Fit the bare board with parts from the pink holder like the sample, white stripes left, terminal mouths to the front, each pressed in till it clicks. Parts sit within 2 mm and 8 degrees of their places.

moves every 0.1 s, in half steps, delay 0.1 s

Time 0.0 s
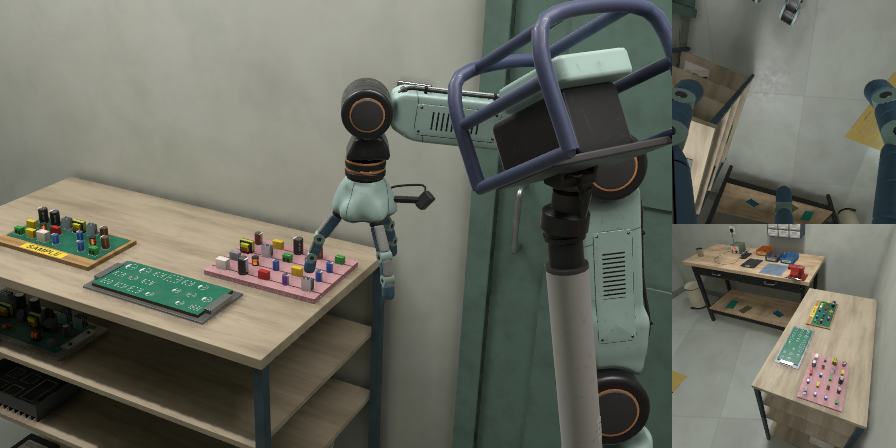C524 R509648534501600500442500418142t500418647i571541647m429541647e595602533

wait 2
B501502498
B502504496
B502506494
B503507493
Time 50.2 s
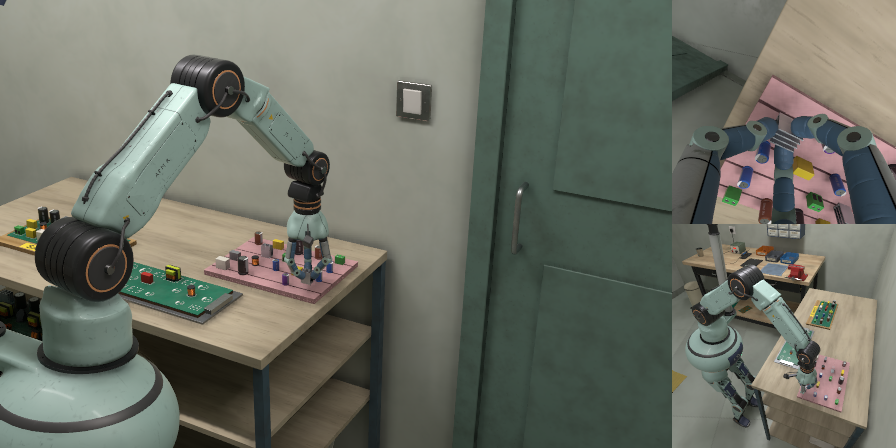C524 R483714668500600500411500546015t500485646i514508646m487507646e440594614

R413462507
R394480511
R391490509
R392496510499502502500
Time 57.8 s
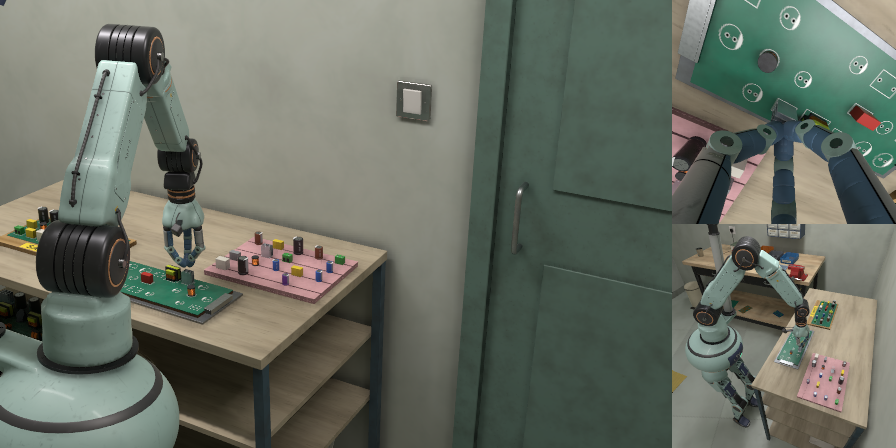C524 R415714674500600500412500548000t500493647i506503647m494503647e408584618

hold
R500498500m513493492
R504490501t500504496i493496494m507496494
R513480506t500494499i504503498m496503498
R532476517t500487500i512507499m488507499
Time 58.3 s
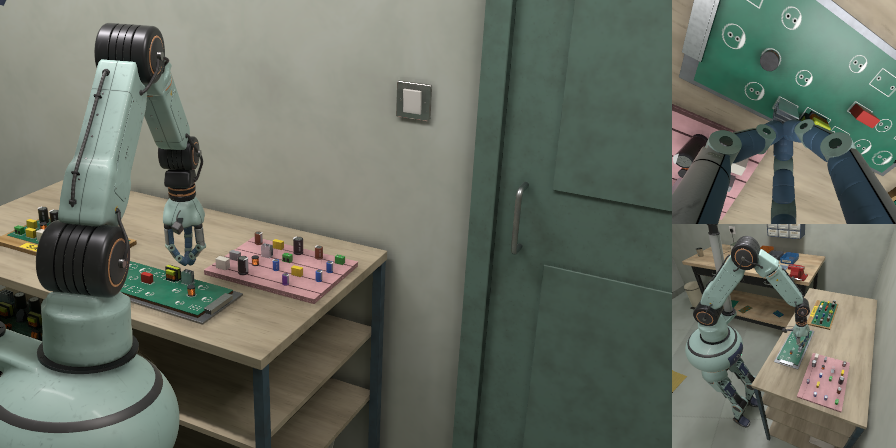C524 R416712675500600500412500548000t500491646i506503646m493503646e409583617

R553478528i512507500m488507500
R572484540
R583488545
R589492547
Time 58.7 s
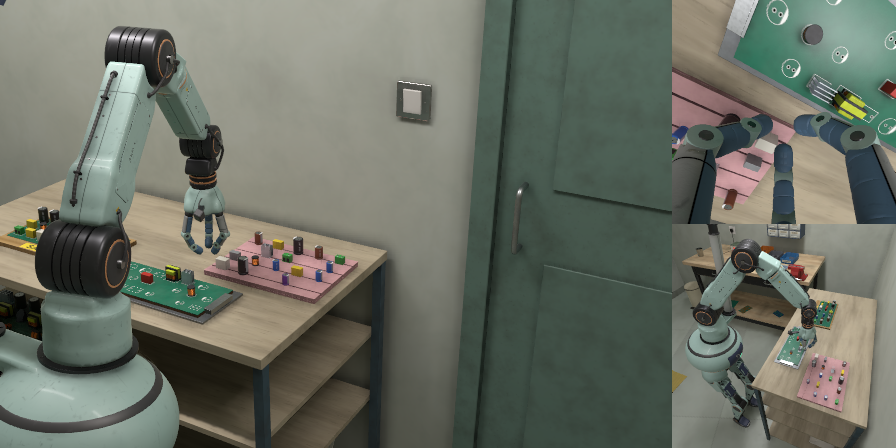C524 R431707683500600500412500548025t500479647i518510646m482510646e415586619

R592498549500498500500i500501500m500501500
R592500549
R591502548
R588506549499500497500
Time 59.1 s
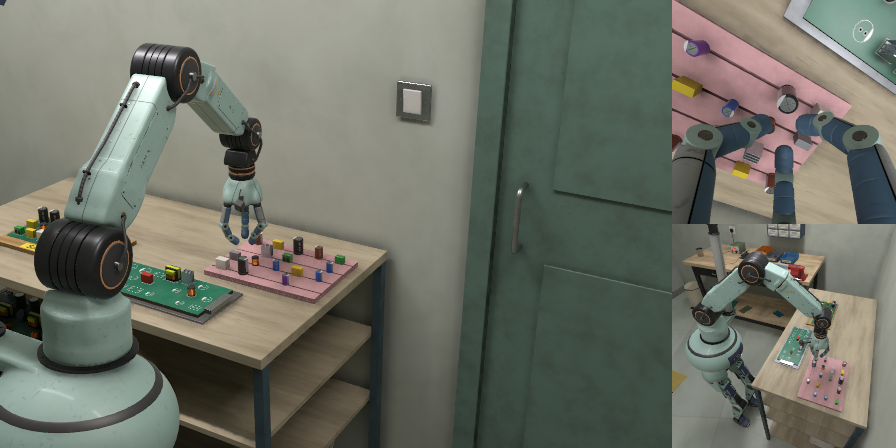C524 R449707692499600500412500548026t500479647i518510646m482511646e422594624

R586510548
R576516541
R564520533
R541524522
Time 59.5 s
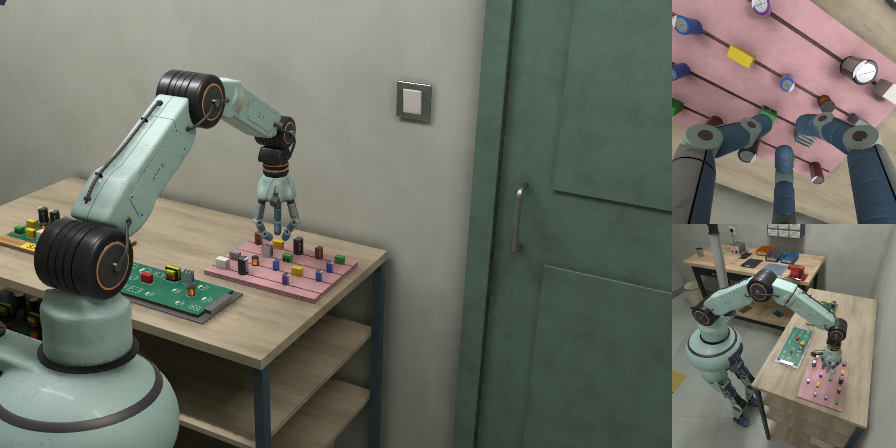C524 R466710702500600499412500547026t500479647i518511646m482511646e431608631

R518522512
R504514505
hold
R500500500
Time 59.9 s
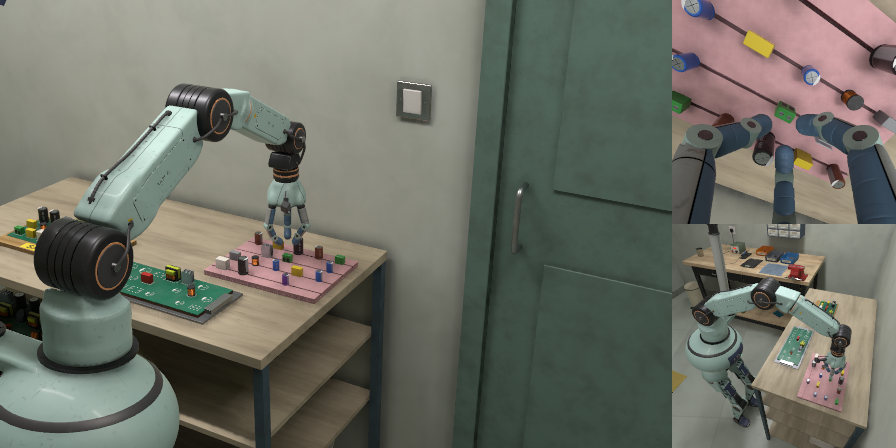C524 R470714704500600499412501547026t500479647i518511646m482511646e435615633

hold
R500502500
R500512500500498500500
R502524501500496500500
R502532501
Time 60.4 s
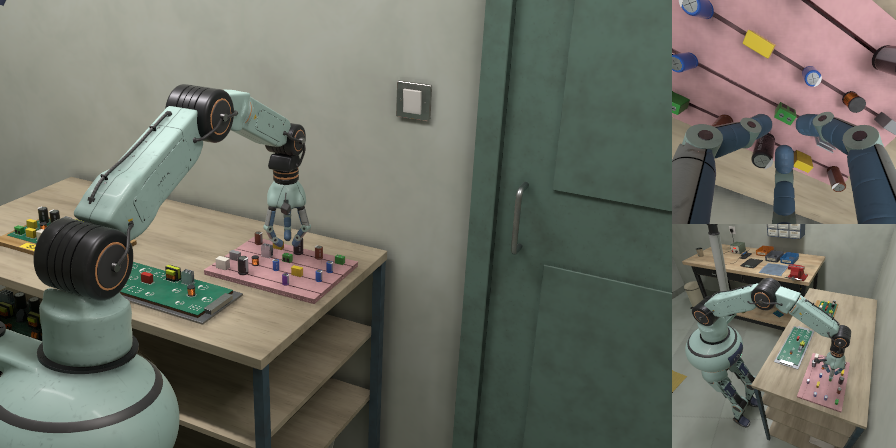C524 R470715704500600499411501546026t500479647i518511646m482511646e435615634

R500534500
R500534500
R500528500
R500518500
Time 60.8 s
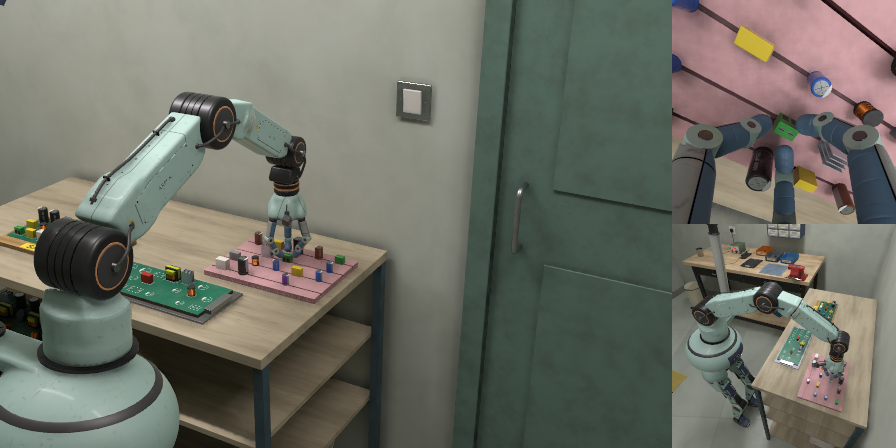C524 R471723704500600499411501546026t500479647i518511646m482511646e436620635

R500512500
R500506500
hold
hold
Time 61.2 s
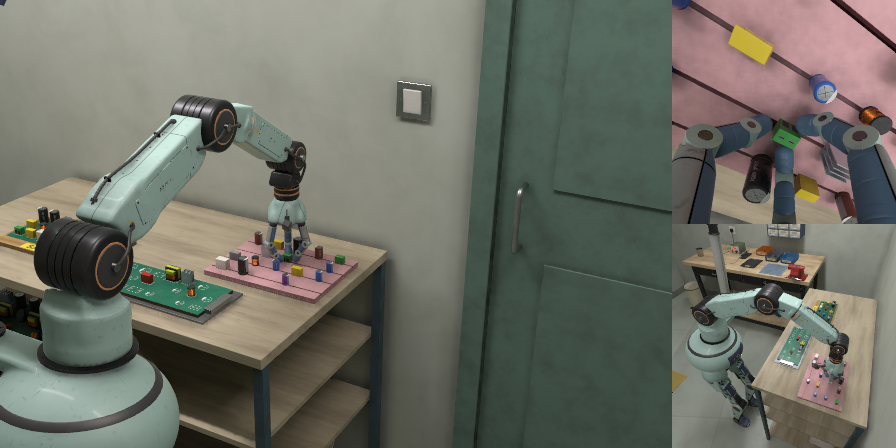C524 R471725704500600499411501546026t500479647i518511646m482511646e436621636

Rt500506500i496497500m504498500
hold
Rt500506500i496497500m504498500
Rt500506500i496498500m504497500
Rt500506500i495498500m504497500
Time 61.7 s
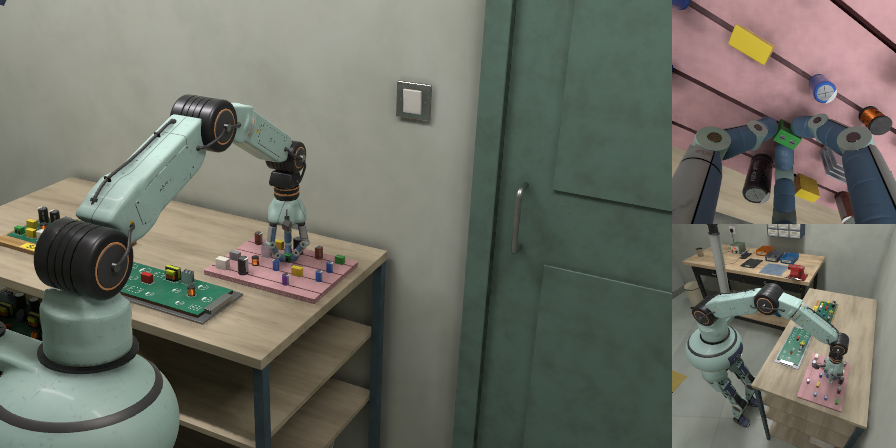C524 R471725704500600499411501546016t500486647i514508647m486509647e436621636

Rt500502499i498499499m501499499
Rt500504497i494496496m505497496
Rt500507495i490494493m510495494
R500498500t500508495i489493493m511494494
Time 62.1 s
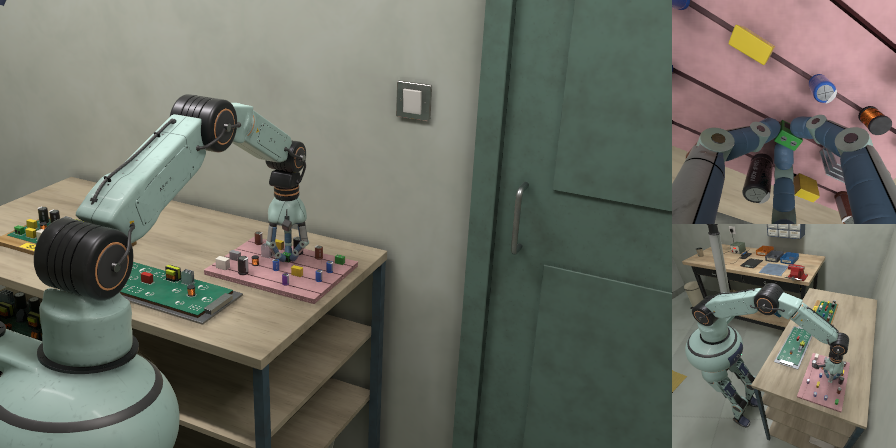C524 R471725704500600499411501546012t500488646i513507646m487508646e436621636

R500486500i490494494
R500470500t500507497i490494495
R498446499m510495495
R491432496
